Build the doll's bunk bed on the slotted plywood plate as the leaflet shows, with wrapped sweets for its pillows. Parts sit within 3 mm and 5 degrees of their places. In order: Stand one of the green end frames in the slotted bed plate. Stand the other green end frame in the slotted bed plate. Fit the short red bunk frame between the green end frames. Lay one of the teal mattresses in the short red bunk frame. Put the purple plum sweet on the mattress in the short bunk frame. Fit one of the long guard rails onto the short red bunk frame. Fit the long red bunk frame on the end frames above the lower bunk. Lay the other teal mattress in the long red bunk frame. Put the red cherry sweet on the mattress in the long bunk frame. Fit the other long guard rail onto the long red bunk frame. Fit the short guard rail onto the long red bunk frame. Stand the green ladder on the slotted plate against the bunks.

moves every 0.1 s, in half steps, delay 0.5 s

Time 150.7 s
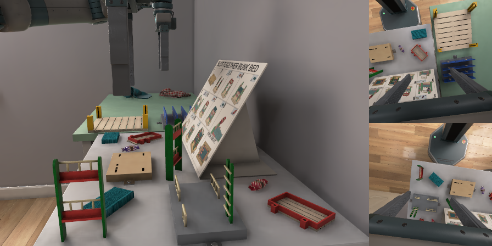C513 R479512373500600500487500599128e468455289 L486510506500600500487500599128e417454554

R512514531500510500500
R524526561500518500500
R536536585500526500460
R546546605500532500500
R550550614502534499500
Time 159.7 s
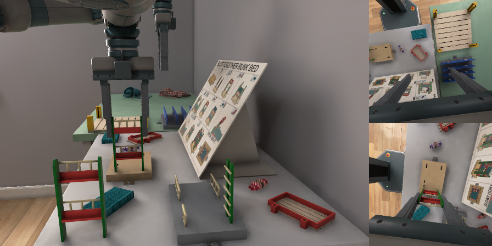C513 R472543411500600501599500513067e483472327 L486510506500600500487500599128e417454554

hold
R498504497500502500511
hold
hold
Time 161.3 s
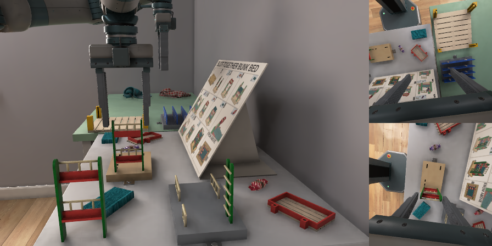C513 R471533410501600501599499512078e483465325 L486510506500600500487500599128e417454554

R482508362
R480510359
R482510358498498501500e427510360
R481510361
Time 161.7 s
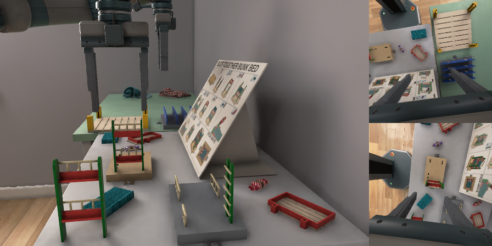C513 R470526395500600501599500513088e479461313 L486510506500600500487500599128e417454554

R482510372
R483508391497498500500
R487506416
R491504440
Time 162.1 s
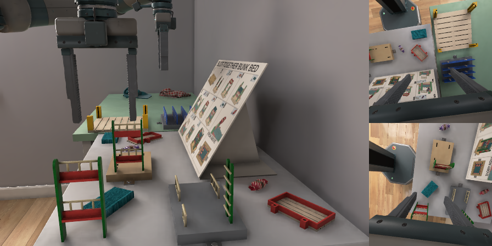C513 R467528373500600501599500514088e470464290 L486510506500600500487500599128e416454554

R494502465
hold
hold
hold
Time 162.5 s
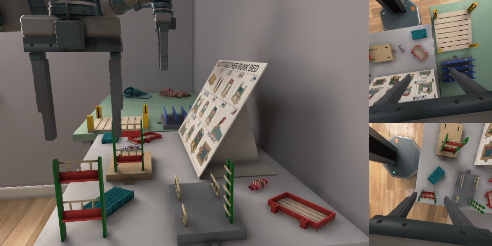C513 R465529356500600501599499515088e457465273 L486510506500600500487500599128e416454554

hold
hold
hold
hold
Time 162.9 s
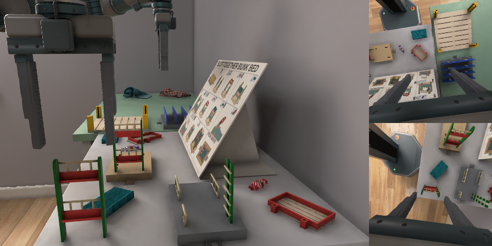C513 R464530353500600500599500515088e453465269 L486510506500600500487500599128e417454554

hold
R497512502
R496526505
R496550505
R498564504e505534506
R497570502e502538503
R497564502e502530503
R497550500
R497534500
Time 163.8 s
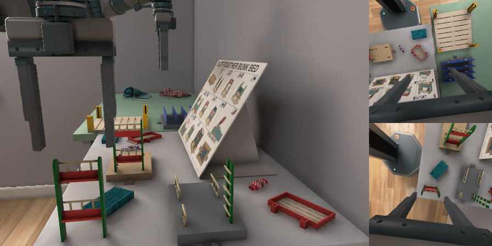C513 R464532354500600500599500515088e454467269 L486510506500600500487500599128e417454554

R497518500
hold
hold
hold
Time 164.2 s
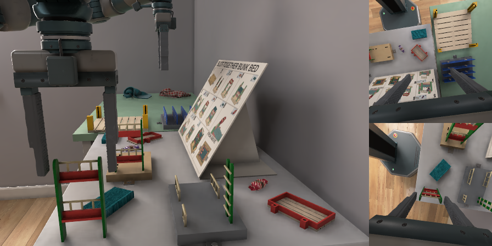C513 R464544354500600500599500515088e454473270 L486510506500600500487500599128e417454554

R499498498500500500493
hold
R500498500500500500493
hold
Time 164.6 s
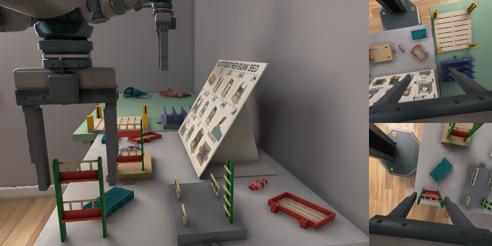C513 R464546354500600500599500515088e454474270 L486510506500600500487500599128e417454554

R498500501500500500493
R497500500
R497500500500500500493
hold
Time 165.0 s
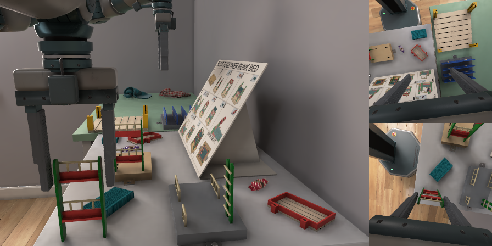C513 R464546354500600500599500515077e454474270 L486510506500600500487500599128e417454554

R497496500
R497482500
R497462502500500500493
R495444511500500500504
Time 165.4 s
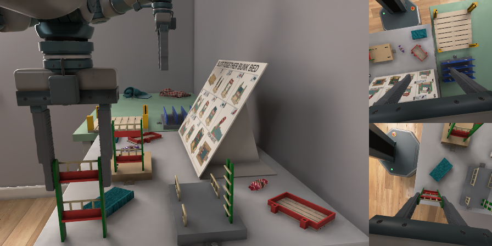C513 R464546354500600500599500515067e454474270 L486510506500600500487500599128e417454554

R492434523
R484440543
R478450562
R471466590e571480592
R465476612500502500500e582480618
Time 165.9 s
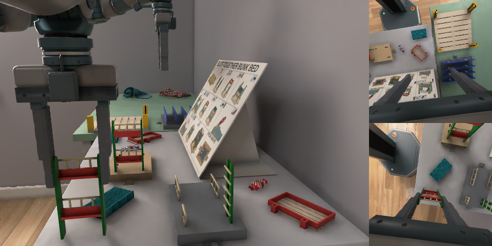C513 R464543354500600500599500515067e455472270 L486510506500600500487500599128e417454554

R458484626
R455486633
R455486636
R455486636
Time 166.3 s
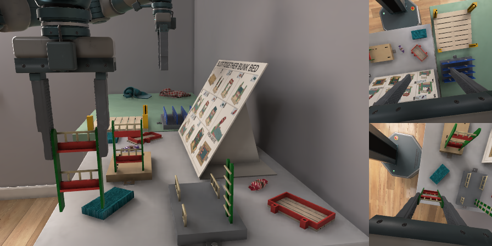C513 R462534361500600500599500515067e462467279 L486510506500600500487500599128e417454554

R458488634503502500500e548490655
R463488630e534486653
R478490624
R497492616
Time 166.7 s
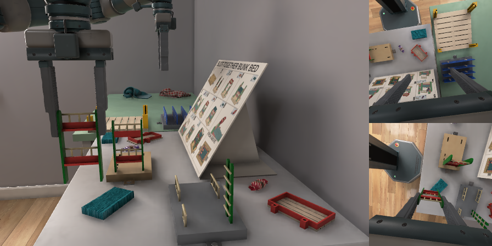C513 R455531384500600499599500514067e476465303 L486510506500600500487500599128e417454554

R525492607
R549496603
R566498598
R574502597502502499500
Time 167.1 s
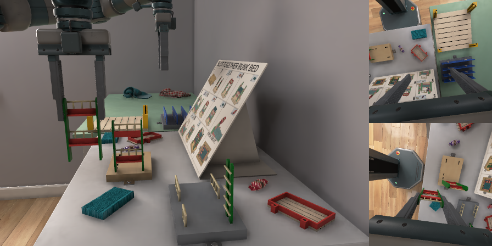C513 R450530403500600499599500513067e483463328 L486510506500600500487500599128e417454554

R572512586
R561524572
R543542550
R529552531
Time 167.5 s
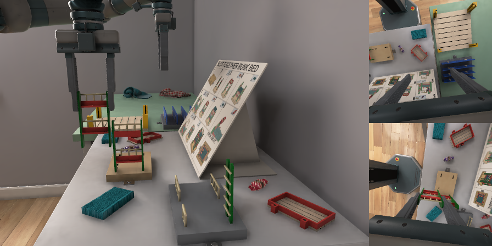C513 R456529423499600500599501513067e484463343 L486510506500600500487500599128e417454554

R515552514
R506540505
R502526499
hold
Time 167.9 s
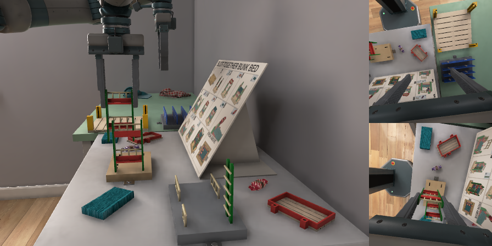C513 R465531435499600499599501512067e484465353 L486510506500600500487500599128e417454554

hold
hold
hold
hold
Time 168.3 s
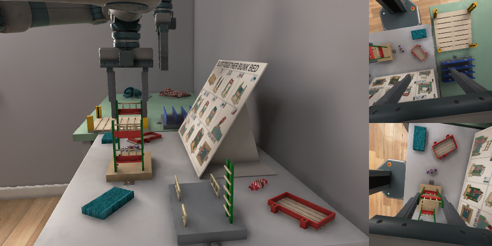C513 R468540438500600500599500512067e484470354 L486510506500600500487500599128e417454554

hold
R498498497
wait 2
R498500497
R496502498500498500500
R496504498
R496504498
R498506497
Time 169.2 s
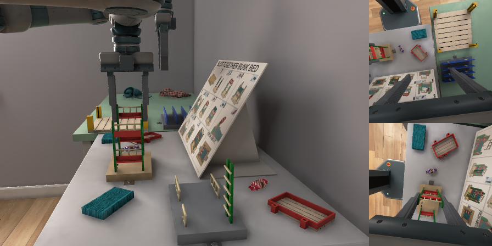C513 R468540438500600500599500512067e484470354 L486510506500600500487500599128e417454554

R498506497
R498508497
R499506498
R499504498
hold
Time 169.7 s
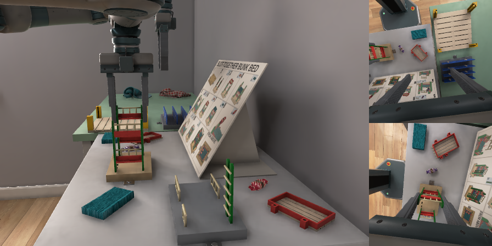C513 R468541438500600500599500513067e484471354 L486510506500600500487500599128e417454554

hold
hold
R498502497
R498506497
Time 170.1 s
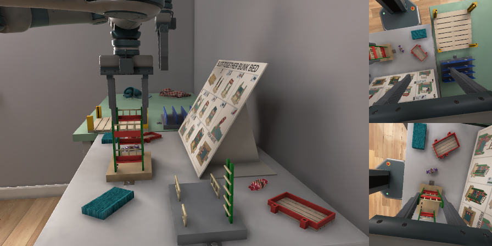C513 R468542438500600500599500513067e484472354 L486510506500600500487500599128e417454554

R498510497
R498510497
hold
R498502497500500500511
hold
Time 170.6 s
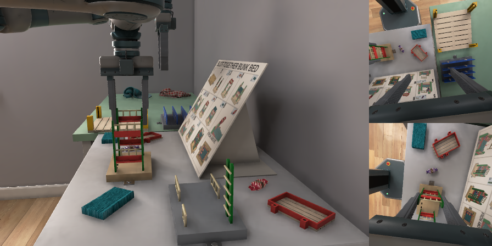C513 R468543438500600500599500513067e484472354 L486510506500600500487500599128e417454554

hold
hold
R499496498
R499480498
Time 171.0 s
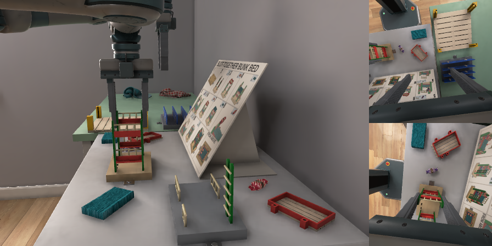C513 R468545438500600500599500513068e484473354 L486510506500600500487500599128e417454554

R499460498
R499428498
R500406497500502500500
R509396491501510502500
R519404482501518502500
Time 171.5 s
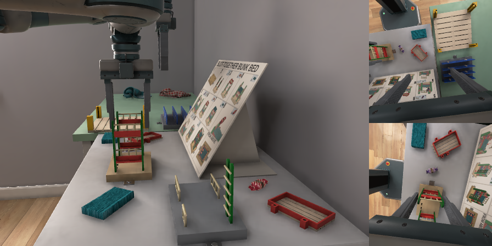C513 R468544438500600500599500513078e484473354 L486510506500600500487500599128e417454554

R533428471503530500500
R545454463503540500500
R556480458504548499500
R557496456504550499500
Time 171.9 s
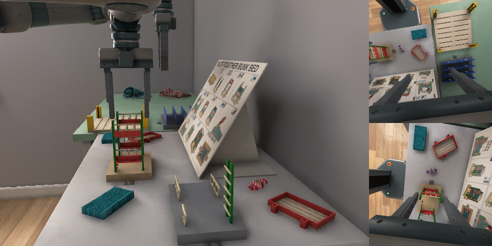C513 R469532437500600500599500512078e484465354 L486510506500600500487500599128e417454554

R559504455504550499500
R559506455503550498500e500504448
R559508455503550498500e498500450
R561508454503550498500
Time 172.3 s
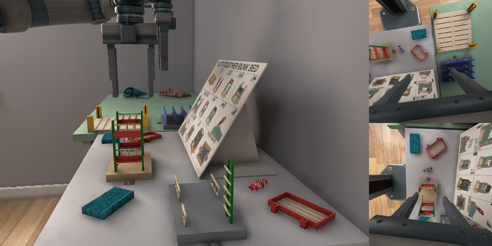C513 R474523433500600502600500496078e484460347 L486510506500600500487500599128e417454554

R558510454503552498500
R561508454503552498500
R561508454503550498500
R561508454503550498500
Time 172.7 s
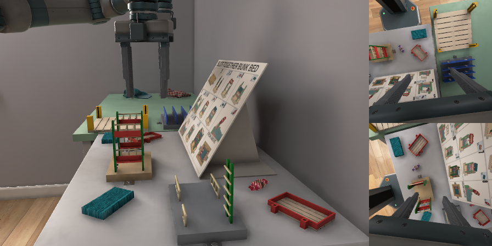C513 R485523426501600504594500465078e484460338 L486510506500600500487500599128e416454554

R559508452503550498500
R558508454502550496500
R559508452502550496500
R559508455502550496500
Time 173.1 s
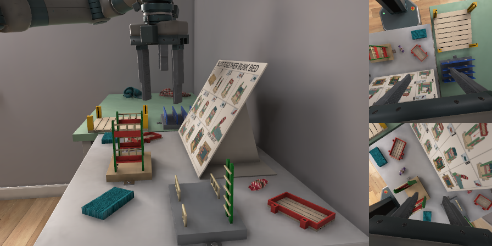C513 R493525419503600505582500443078e483461330 L486510506500600500487500599128e416454554

R561508454502552496500
R561508454502552496500
R559508452501550494500
R559508452501550494500
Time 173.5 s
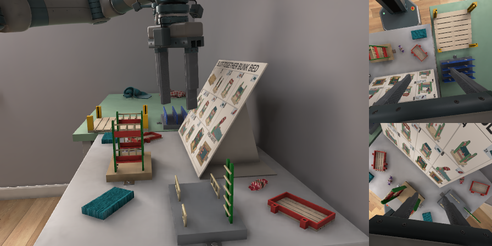C513 R505527411506600505560501420078e482462324 L486510506500600500487500599128e416454554

R559508452501550494500
R559506452501550494500
R559508452499550496500
R558508451499550496500
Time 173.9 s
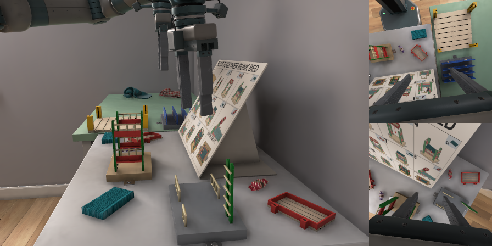C513 R514528404509599504535501406078e482463320 L486510506500600500487500599128e416454554

R560508450499552496500
R558508451499552496500
R558508451499550496500
R558508451499550496500
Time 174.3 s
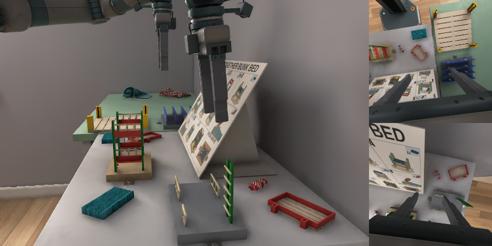C513 R524530397512599502508501400078e481464318 L486510506500600500487500599128e416454554

R558508451498550494500
R558508451498550494500
R558508454498550494500
R558508454498550497500
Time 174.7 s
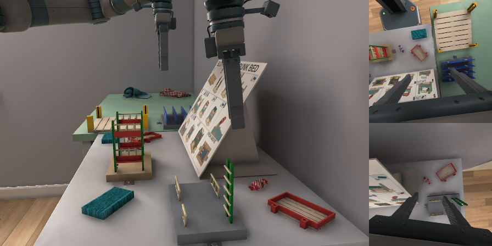C513 R534531389514599497479500402078e481465318 L486510506500600500487500599128e416454554

R557510452498550497500
R557514452496550495500
R552524453496548495500
R547538459496544495500
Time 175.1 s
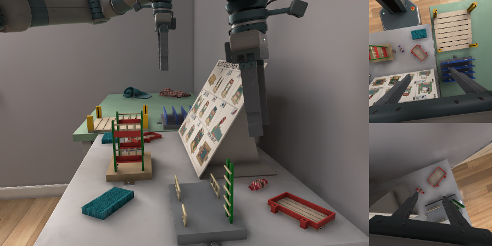C513 R543533382515599492453500412078e481466319 L486510506500600500487500599128e416454554

R535562467498534497500
R524582475498524497500
R514594485499514498500
R506594491
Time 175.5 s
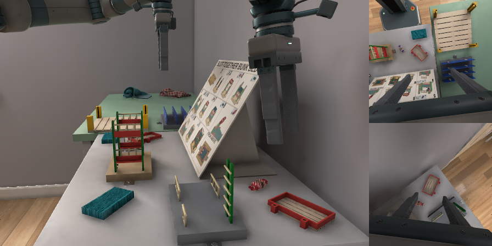C513 R552535375513598488433500426078e482467323 L486510506500600500487500599128e416454554

R502578496
R497560500
R497534500
hold
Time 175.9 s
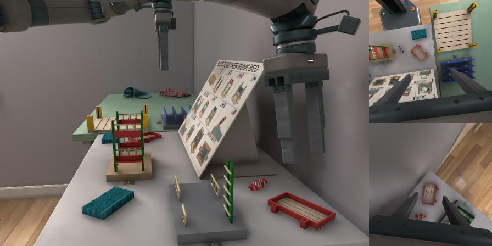C513 R558545370512598484420500440078e483473328 L486510506500600500487500599128e416454554

hold
hold
hold
R494510502
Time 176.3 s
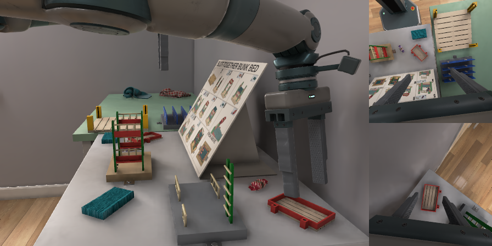C513 R558559370511598484419500441078e483480330 L486510506500600500487500599128e416454554

R491520504
R489534505500502500500
R491538504
R494534502
R496524501
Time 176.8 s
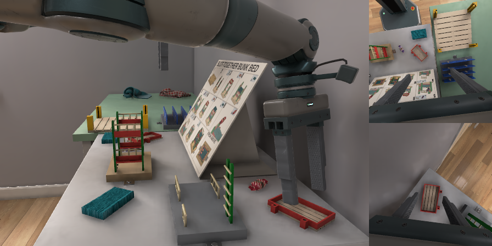C513 R558559370512598484419500441078e483480330 L486510506500600500487500599128e416454554

R497512500
R496506498
hold
R498500497500500500495
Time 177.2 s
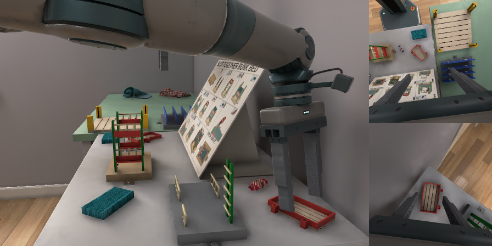C513 R557565371511598483419500442078e482483331 L486510506500600500487500599128e416454554

hold
hold
R497498500502500499495
hold
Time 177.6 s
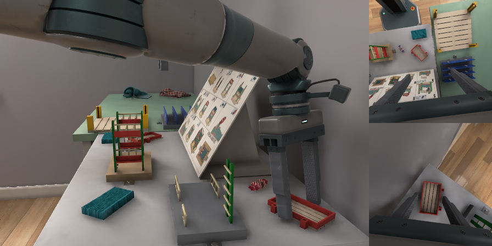C513 R557567371512598483418500442078e482484331 L486510506500600500487500599128e416454554

R496498498499500498495
R498498497
R498498497500500500495
hold
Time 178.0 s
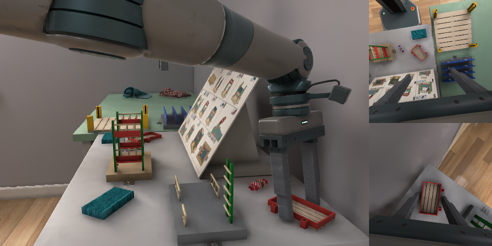C513 R557567371511598483418500442068e482484331 L486510506500600500487500599128e416454554

R499496498500500500495
hold
R497498500
R497496500
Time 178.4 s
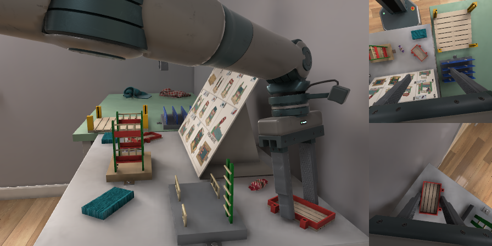C513 R557567371512598483419500442058e482484331 L486510506500600500487500599128e416454554

R496480498
R496460498
R496428498
R494404499502496499500
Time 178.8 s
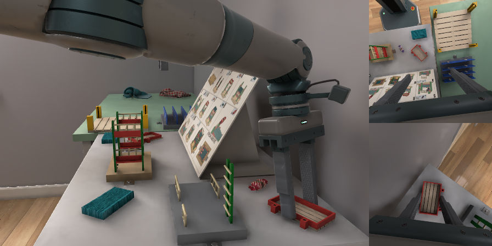C513 R557567371512598483419500442058e482484331 L486510506500600500487500599128e416454554

R485396506501488502500e503440483
R475402513501478502500
R462420520500468500500
R456440524500458500500
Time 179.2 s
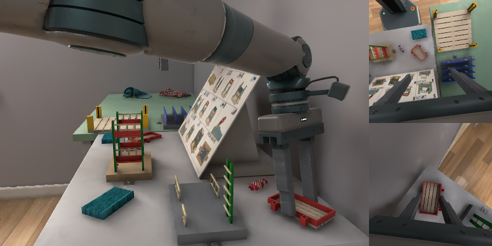C513 R557562371512598483419500442058e482482330 L486510506500600500487500599128e416454554

R449458529500452500500
R446472531501450502500
R445476532501450502500
R443480534501450502500
